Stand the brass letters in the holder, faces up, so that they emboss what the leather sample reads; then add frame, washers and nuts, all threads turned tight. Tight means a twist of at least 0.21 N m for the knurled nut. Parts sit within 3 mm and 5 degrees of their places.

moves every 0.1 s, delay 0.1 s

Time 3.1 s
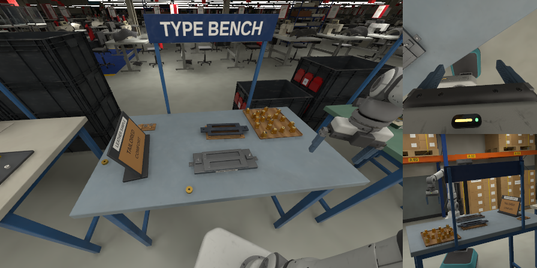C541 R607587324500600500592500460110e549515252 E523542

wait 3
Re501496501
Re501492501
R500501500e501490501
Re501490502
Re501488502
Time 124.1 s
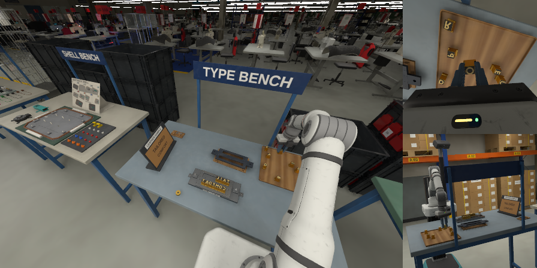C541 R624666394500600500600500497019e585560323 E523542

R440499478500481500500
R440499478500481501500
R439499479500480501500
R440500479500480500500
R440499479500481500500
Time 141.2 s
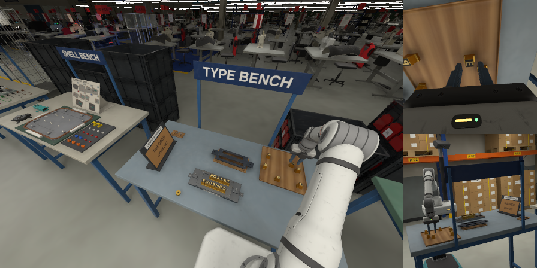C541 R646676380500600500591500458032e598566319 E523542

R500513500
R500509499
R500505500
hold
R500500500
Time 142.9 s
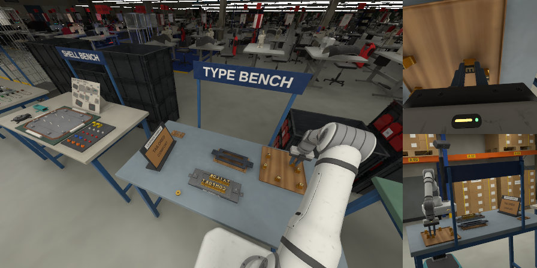C541 R646678380500600500591500459019e599567319 E523542

R468466496500510500500
R448485492499516500500
R438497491499519500500
R436499491500520501500
R436500490500521501500
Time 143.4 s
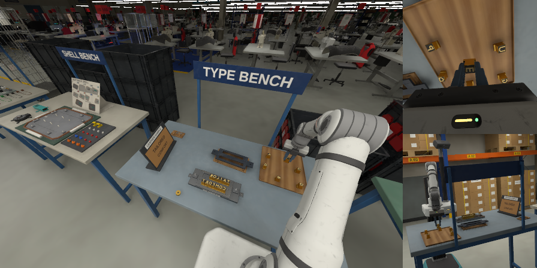C541 R627666378501600500581499441019e586551314 E523542

R437499491500521501500
R437499491500520500500
R437499491500520500500
R436500491500520501500
R436500491500520501500
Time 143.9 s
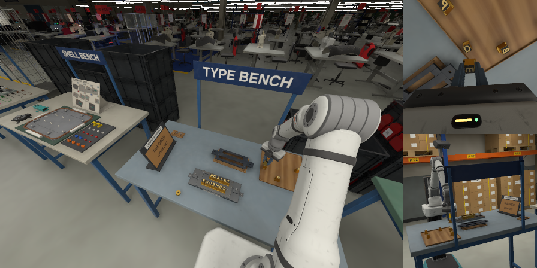C541 R590665373501600500550500414019e566539311 E523542

R437499491500520501500
R437499491500521500500
R437499491500521500500
R437500491500520501500
R437499491500520501500
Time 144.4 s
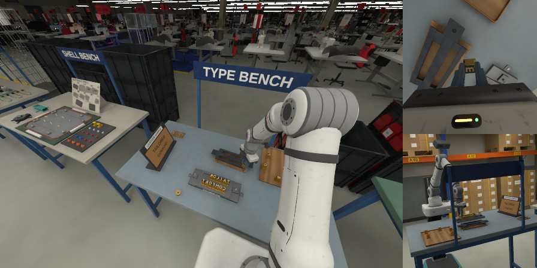C541 R560666369501600500519500402019e552535309 E523542

R437499491500521501500
R437499491500521501500
R437499492500520501500
R437499492500520500500
R440502492500519500500
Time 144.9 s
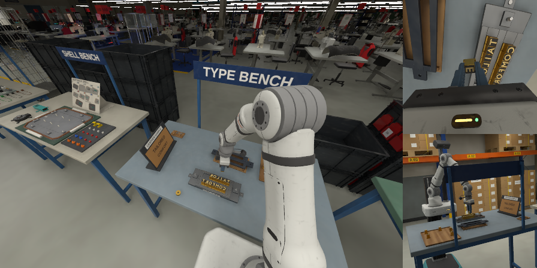C541 R526665365500600500482500402019e536534307 E523542

R458515493500514501500
R479527495500509501500
R495527498
R500519499
R502509499
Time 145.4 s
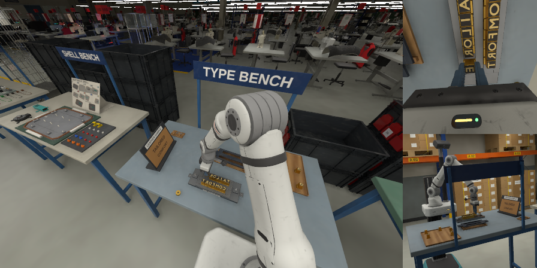C541 R508675361500600500461500408019e524540311 E523542

hold
hold
hold
R500500500
R501501500
R501503500
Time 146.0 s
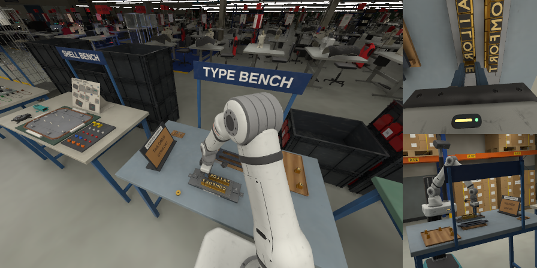C541 R508677361500600500461500408019e525540312 E523542

R501505500
R501505499
R501504499
hold
hold
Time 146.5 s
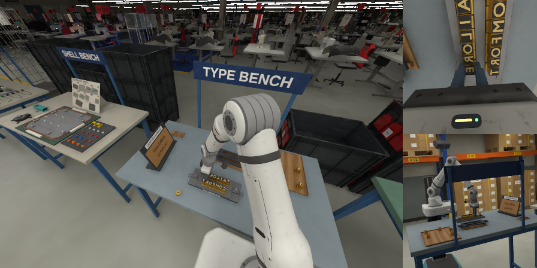C541 R509679361500600500461500408019e524541313 E523542

hold
R501500500499501499513
hold
R500500500500500500500
hold
hold
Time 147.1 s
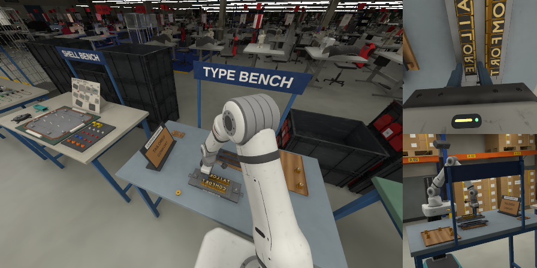C541 R509679361500600500461500408032e524542314 E523542

hold
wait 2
R500492500
R502484500
R514477502500501500500
R529476505500502500500
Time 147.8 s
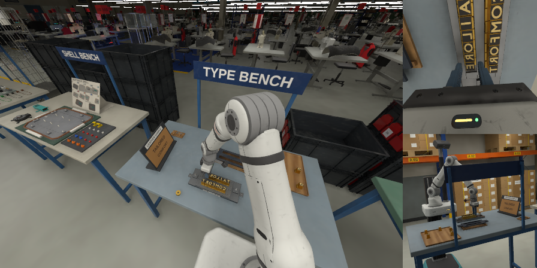C541 R511673362500600500461500408032e527538310 E523542

R545484509500503500500
R556494511500504500500
R561499512500504500500
R561500512500504500500
R561500511500504500500
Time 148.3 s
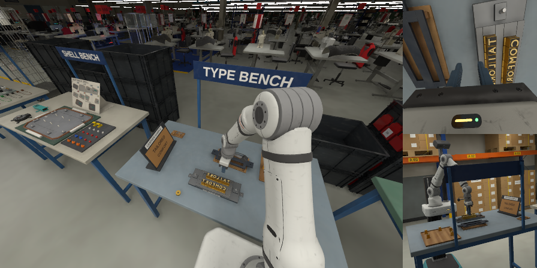C541 R539669367500600500455499411032e542536310 E523542

R561500512500504499500
R561500512500504499500
R560500512500504499500
R560500511500504500500
R561500511500504500500
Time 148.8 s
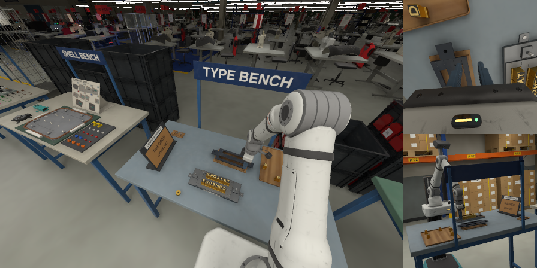C541 R568669372500600499449499414032e556539313 E523542

R561500511501504499500
R558501511500504499500
R549505510500504499500
R539510508
R523512504
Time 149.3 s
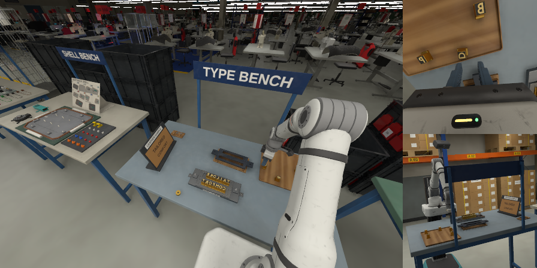C541 R597671377500600500443500418032e571545316 E523542

R509512501500501500500
R501508500
hold
hold
hold
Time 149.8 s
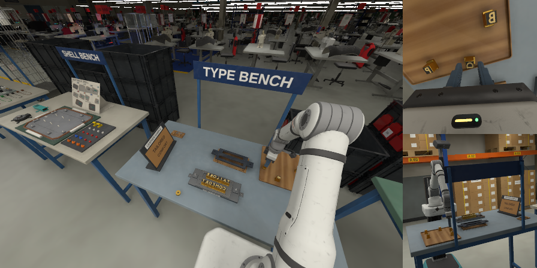C541 R602675378500600500442499419032e576549318 E523542

hold
R500506501500499500500
R499512501500498500500
R499514501
R500512500
R500508500
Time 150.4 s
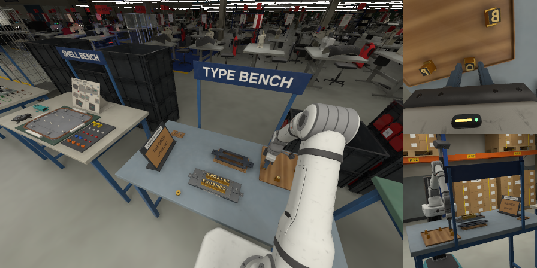C541 R601679378500600499443499418032e576552320 E523542

R500505500
R500502500
hold
R500500499501500500468
R500500500
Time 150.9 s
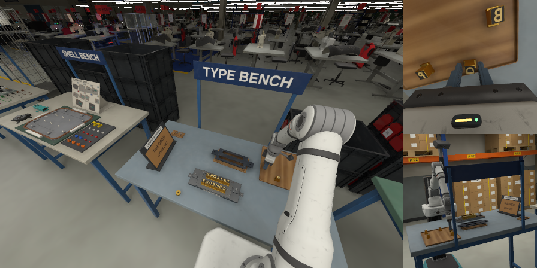C541 R601681378500600500443499418032e577553321 E523542

hold
hold
hold
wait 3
R500492500
R499482500
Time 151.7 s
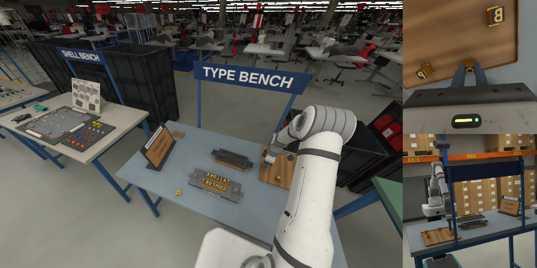C541 R601681378500600500443500418019e577552321 E523542

R497466499500497500500
R491456498500492500500
R473466496500474500500
R454485493500456500500
R444497491499446500500
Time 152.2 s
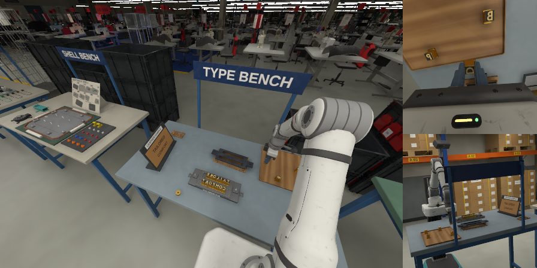C541 R594666377500600500467500406019e568542314 E523542

R442499491500445500500
R443499491500445500500
R443499491500444500500
R442500491500444500500
R443500492500444501500
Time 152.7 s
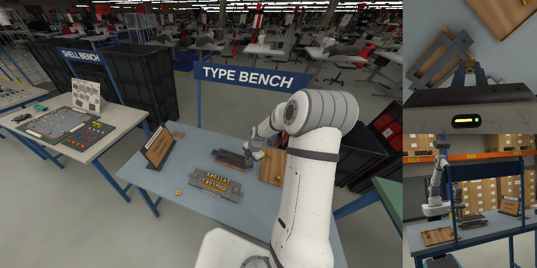C541 R567665373501600500554500416019e556537311 E523542

R443500491499444501500
R443499491499445500500
R443499492500445500500
R443499491500444501500
R443500491500444501500
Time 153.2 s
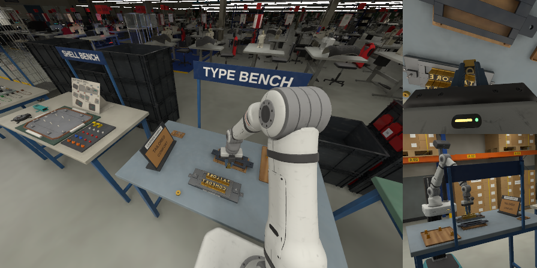C541 R536665369501600500600499501019e541535309 E523542

R443500492500445501500
R444500492500446500500
R450502492500450500500
R467515493500465501500
R485527495500481501500
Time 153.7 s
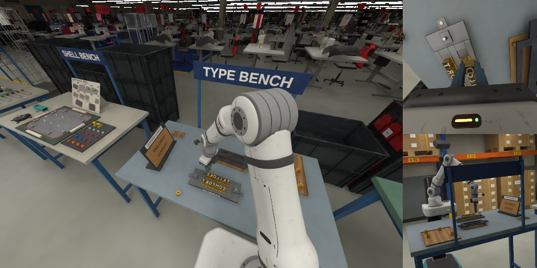C541 R507666365501600500554500584019e526536307 E523542

R498527497
R502518499500498500500
hold
R501502500
hold
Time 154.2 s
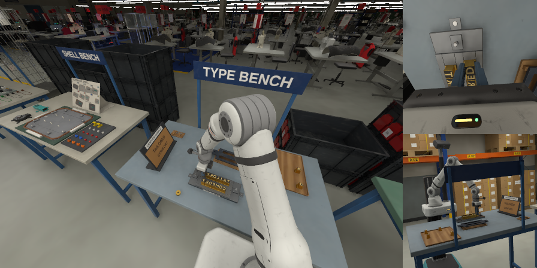C541 R503676363500600500538500592019e522542313 E523542

hold
R501500499
R502501499
R502502499
R501503500
R500505500
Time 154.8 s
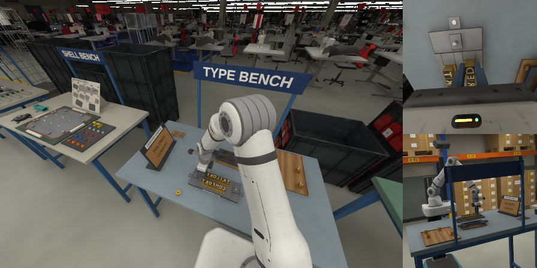C541 R504677363500600500539500592019e522542313 E523542

R500505500
R500503500
R500501500
hold
hold
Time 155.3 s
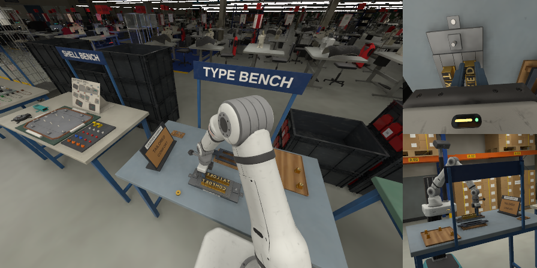C541 R504679363500600500539500592019e522543314 E523542

R500500500500500500513
hold
hold
hold
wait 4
R500492500
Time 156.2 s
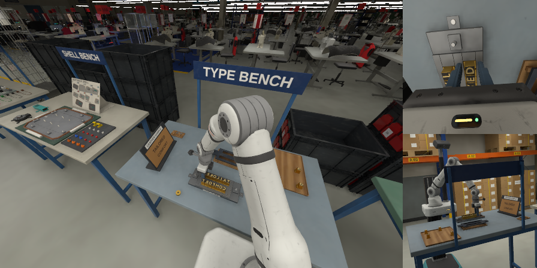C541 R504679363500600500539500592032e522543314 E523542

R502483501500500500540
R509472506500500500540
R520468513500501500540
R534477523500501500540
R546491531500502500540
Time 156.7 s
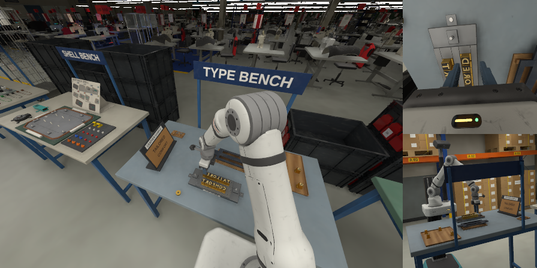C541 R510668367500600500539500592050e528538310 E523542

R551499535500502500540
R552500535500502500540
R551500534500502499538
R550500534
R544501530500501500500
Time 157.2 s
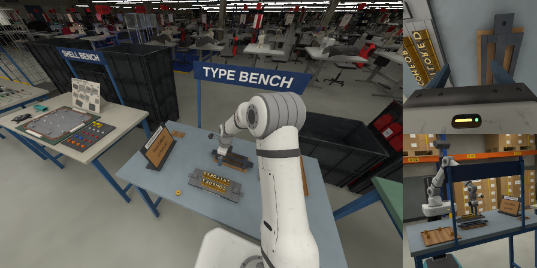C541 R534667383500600500542501591090e540542317 E523542

R536501525501501500500
R523504516
R512507508
R504506502500501500500
R501502500
